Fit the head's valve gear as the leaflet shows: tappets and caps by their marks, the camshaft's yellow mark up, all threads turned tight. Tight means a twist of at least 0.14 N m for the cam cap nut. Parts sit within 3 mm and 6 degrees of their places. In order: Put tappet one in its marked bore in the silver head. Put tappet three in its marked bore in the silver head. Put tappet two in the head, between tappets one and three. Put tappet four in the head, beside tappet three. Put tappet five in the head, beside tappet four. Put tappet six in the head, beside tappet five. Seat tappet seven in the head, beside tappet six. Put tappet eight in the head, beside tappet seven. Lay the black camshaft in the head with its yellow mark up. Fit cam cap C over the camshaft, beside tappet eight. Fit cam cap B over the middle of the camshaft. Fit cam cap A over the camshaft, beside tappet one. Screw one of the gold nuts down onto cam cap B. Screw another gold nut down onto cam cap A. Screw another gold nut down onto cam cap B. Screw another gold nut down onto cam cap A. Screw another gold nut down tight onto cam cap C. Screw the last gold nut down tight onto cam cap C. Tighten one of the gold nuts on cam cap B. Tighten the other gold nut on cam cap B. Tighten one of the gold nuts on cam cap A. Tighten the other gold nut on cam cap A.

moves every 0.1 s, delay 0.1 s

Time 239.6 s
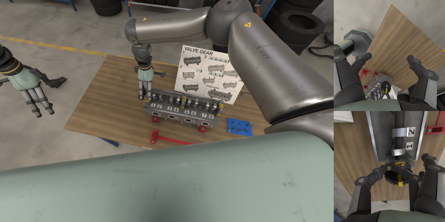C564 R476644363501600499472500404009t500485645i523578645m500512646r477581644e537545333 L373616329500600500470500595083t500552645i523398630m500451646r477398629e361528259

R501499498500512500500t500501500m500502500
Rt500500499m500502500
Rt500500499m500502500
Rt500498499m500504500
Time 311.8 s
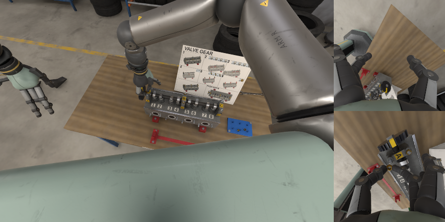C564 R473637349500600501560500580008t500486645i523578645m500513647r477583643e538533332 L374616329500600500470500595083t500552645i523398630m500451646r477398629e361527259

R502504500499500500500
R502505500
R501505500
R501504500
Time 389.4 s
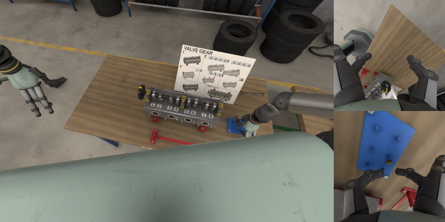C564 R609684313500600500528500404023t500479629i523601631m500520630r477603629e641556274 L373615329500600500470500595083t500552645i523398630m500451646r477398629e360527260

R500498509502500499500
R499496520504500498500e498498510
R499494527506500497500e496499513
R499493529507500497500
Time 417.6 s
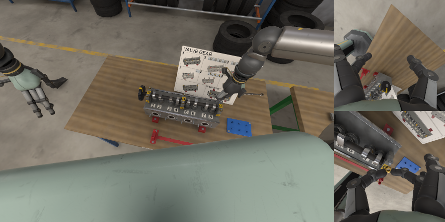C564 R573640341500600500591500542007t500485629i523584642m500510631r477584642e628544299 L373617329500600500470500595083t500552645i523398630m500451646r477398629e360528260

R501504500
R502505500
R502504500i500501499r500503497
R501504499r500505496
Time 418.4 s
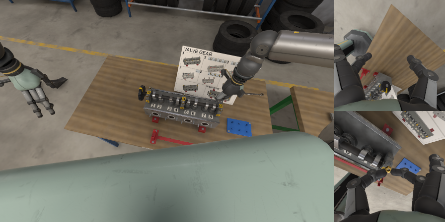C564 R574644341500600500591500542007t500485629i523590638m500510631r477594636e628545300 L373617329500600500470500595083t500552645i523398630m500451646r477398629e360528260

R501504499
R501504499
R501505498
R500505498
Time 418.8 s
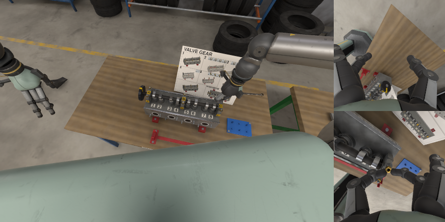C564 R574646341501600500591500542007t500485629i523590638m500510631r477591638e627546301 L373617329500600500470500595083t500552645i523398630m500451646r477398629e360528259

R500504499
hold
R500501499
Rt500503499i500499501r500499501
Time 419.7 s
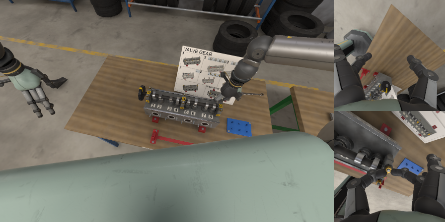C564 R574648341501600500594499534007t500485629i523586641m500510630r477586641e627547301 L373617329500600500470500595083t500552645i523398630m500451646r477398629e360528260

R498500499500547500500e499502502
R498500499501555500500i500496501r500496502
R498500500501556500500
R499500500500556500500e499501502
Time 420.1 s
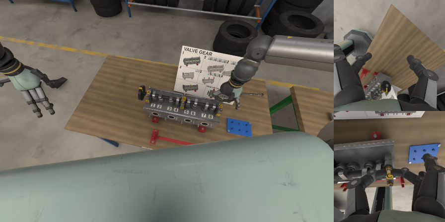C564 R574648341500600500594500466007t500486629i523579644m500510630r477580644e627548301 L373617329500600500470500595083t500552645i523398630m500451646r477398629e360528260

R499500500500555500500
R499500500500556500500
R500500500500556500500
R500500500500555500500
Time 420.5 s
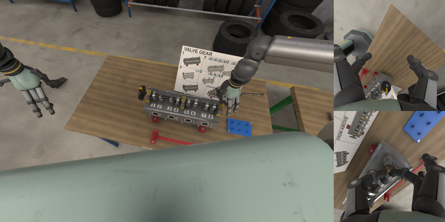C564 R574648341500600500539500408007t500486629i523578644m500510630r477579645e628549301 L373617329500600500470500595083t500552645i523398630m500451646r477398629e360528260

R501500500500555499500e498501503
R501500500500556499500
R501500499500553500500t500503499i500500501m500495498r500499500
R501500499500540500500t500501499i500500501m500498499
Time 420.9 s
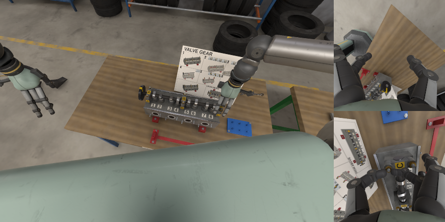C564 R573648341500600500458500409007t500486629i523578644m500510630r477579645e628550301 L373617329500600500470500595083t500552645i523398630m500451646r477398629e361528260

R501500499500525500500t500499500i500499500m500501500r500501500
R501500498500512500500i500499500r500501500
Rt500498500m500501500
Rm500502500
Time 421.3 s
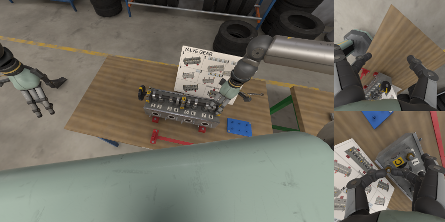C564 R573648341500600500431500428008t500485629i523577645m500511630r477579645e628551300 L373617329500600500470500595083t500552645i523398630m500451646r477398629e360528259

Rt500496500i500504498m500504500r500503499
Rt500496500i500513493m500506500r500513493
Rt500497500i500514492r500517489
Ri500517490r500514490
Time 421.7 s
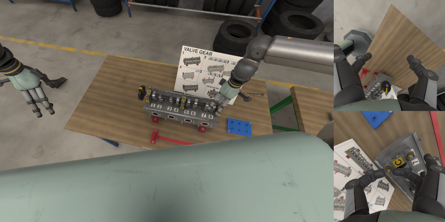C564 R573648341500600500431500427016t500481629i523584641m500515630r477587641e628551300 L373617329500600500470500595083t500552645i523398630m500451646r477398629e360528259

R501499500500499500500i500511493m500502500r500511492
R501499500501492500500i500509494r500508494
R501499501501483500500i500506495r500506495
R501499500500468500500e498495503
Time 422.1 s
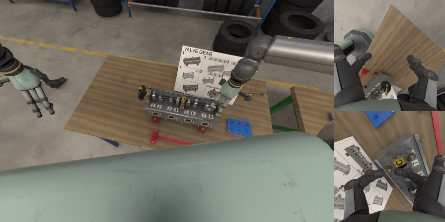C564 R574648341500600500438500422019t500480629i523599632m500518631r477601631e628551300 L373617329500600500470500595083t500552645i523398630m500451646r477398629e360528259

R500499499500455500500
R500499499500449500500i500502498r500502498
R500499499500448500500r500503497
R501499499500447500500
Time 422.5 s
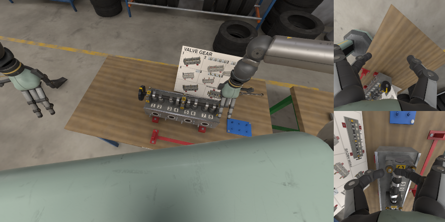C564 R574648341500600500499500400019t500480629i523601631m500518631r477600631e628550301 L373617329500600500470500595083t500552645i523398630m500451646r477398629e360528259

R501499499500447501500e499496502
R500499499500447501500
R500499499501448500500
R501500498500448500500
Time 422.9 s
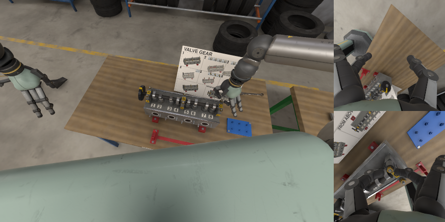C564 R573648342500600500571500429019t500480629i523601631m500518631r477600631e627548301 L373617329500600500470500595083t500552645i523398630m500451646r477398629e360528259

R501500499500447500500e498496502
R500500499500447500500
R500499499500447500500
R500499499500448500500
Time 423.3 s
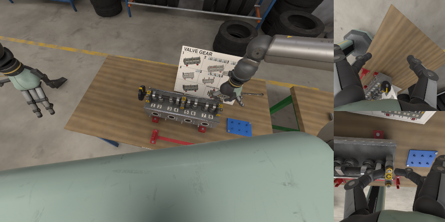C564 R574648341500600500600500500019t500480629i523601631m500518631r477600631e627547301 L373617329500600500470500595083t500552645i523398630m500451646r477398629e360528259

R500499499500450500500t500502500i500502498m500498500r500502498e498497503
R500501499500462501500t500505500m500495500
R501502499500476501500
R501501499500488500500t500504500m500495500
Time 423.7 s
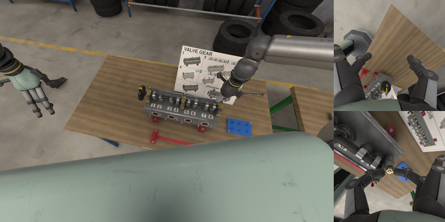C564 R574648342500600500580500560015t500483629i523600631m500515631r477600632e627546302 L373617329500600500470500595083t500552645i523398630m500451646r477398629e360528259

Rt500503500m500496500
Rt500503500
R500500499501502500500t500499499m500499499
R500500499501508500500t500501498i500501499m500496497r500502498
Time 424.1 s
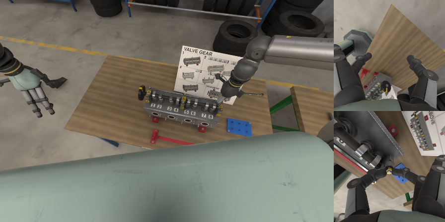C564 R574648342500600500576500565009t500485629i523600631m500512631r477600632e627546302 L373617329500600500470500595083t500552645i523398630m500451646r477398629e360528259

R501500499500517500500i500499501m500495497r500499500
R501500499500532500500t500502499i500498502m500494498r500498501e499500502
R500499498500545500500i500498502r500499501
R500499498500551500500m500495498
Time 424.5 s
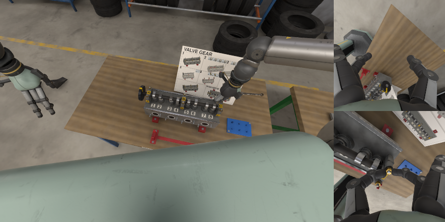C564 R574649342500600501597500525008t500485628i523598633m500512631r477595636e627548301 L373617329500600500470500595083t500552645i523398630m500451646r477398629e360529259

R500500498500552500500t500503499i500498502m500494497r500501499
R499500499500552500500i500498502m500492496r500499500e499502502
R499500499500552500500t500504499i500497502r500498502
R499500499500553500500i500497502m500491495r500495504
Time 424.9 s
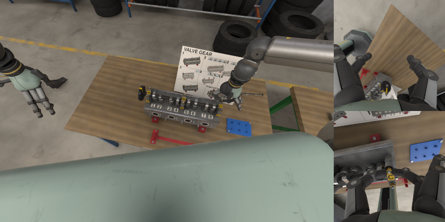C564 R574648342500600500591500458008t500486628i523596635m500512631r477595636e627548301 L373617329500600500470500595083t500552645i523398630m500451646r477398629e360528260

R499500499500553500500t500505498i500497502m500490494r500493504
R499500499500553500500i500499501m500489494r500495504e499500502
R499500499500552500500
R499500500500552500500i500500499m500488493r500495503
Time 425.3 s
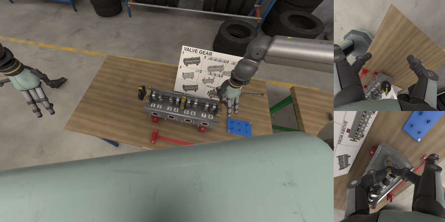C564 R574648341500600500534500406008t500486628i523589640m500512631r477590639e627549301 L373617329500600500470500595083t500552645i523398630m500451646r477398629e360528260

R499500500500552500500i500499500r500499501
R499500500501553500500
R499500500501550500500t500504498i500498502m500491495r500504498
R499500501500538500500t500501499i500500501m500497498r500501499e498499503
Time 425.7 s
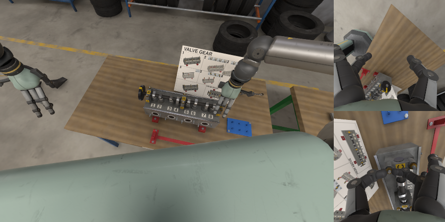C564 R574648341500600501457501409008t500486628i523588640m500512631r477586642e628550300 L373616329500600500470500595083t500552645i523398630m500451646r477398629e360528260

R499500501500524500500t500499500m500501500r500499501
R499500501500512500500
R500500500500504500500t500498500i500501499m500501500
Rt500498500m500501500r500499501
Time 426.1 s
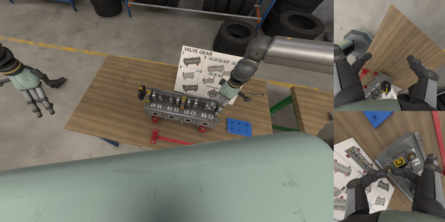C564 R574648342500600500431500427010t500485628i523587641m500513631r477586642e628550300 L373617329500600500470500595083t500552645i523398630m500451646r477398629e361528260

Rt500496500m500504500r500502499
Ri500501499m500506500
Ri500501499
R500499499500498500500i500511492m500502500r500507495
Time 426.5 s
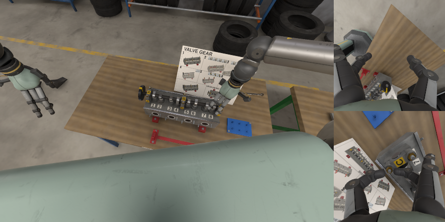C564 R574648342500600500431500427017t500482628i523584643m500517631r477587641e628550300 L373617329500600500470500595083t500552645i523398630m500451646r477398629e360528259

R501498499500492500500t500499501i500512492r500506496
R501497498500483500500i500518487r500511492
R501497498500468500500r500507494
R500499499500455500500i500508493m500499500
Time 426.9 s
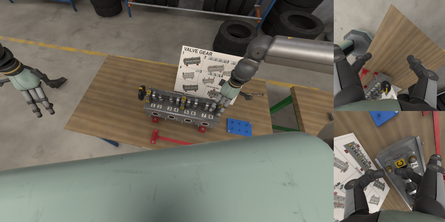C564 R574648341500600500454500411020t500481629i523598634m500518631r477595636e628550300 L373617329500600500470500595083t500552645i523398630m500451646r477398629e360528259

R500500499500449500500i500504496r500504497
R500499499500448500500i500503497e498495503
R500499499500447501500
R500499499500448501500r500504497
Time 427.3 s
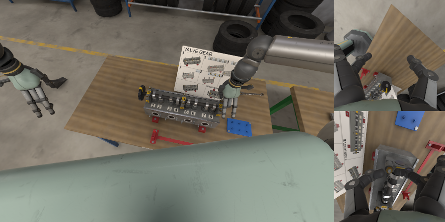C564 R574648341500600500520500402019t500481629i523601630m500518631r477597634e628549300 L373617329500600500470500595083t500552645i523398630m500451646r477398629e360528259

R501500499500448500500r500504496
R501499499500448500500r500504496
R500499499500448500500e498496502
R500499499500447500500
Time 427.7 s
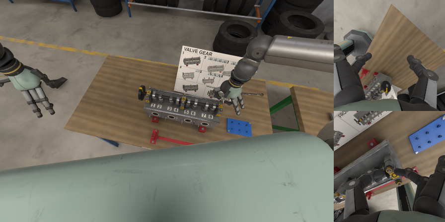C564 R574648341500600500583500445019t500481629i523602629m500518631r477601631e627549301 L373617329500600500470500595083t500552645i523398630m500451646r477398629e360528259

R500499499500448500500
R501499499500448501500e499497501
R501500498500448501500
R501500499500450501500t500502500m500498500
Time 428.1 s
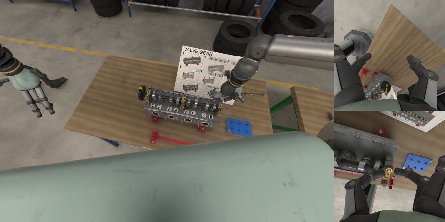C564 R574647341500600500598500520019t500481629i523602629m500518631r477602629e627547301 L373617329500600500470500595083t500552645i523398630m500451646r477398629e360528259

R500501499500462500500t500505500m500495500
R500502499500476500500m500495500e497497504
R500501499500488500500t500504500m500495500
Rt500504500m500496500
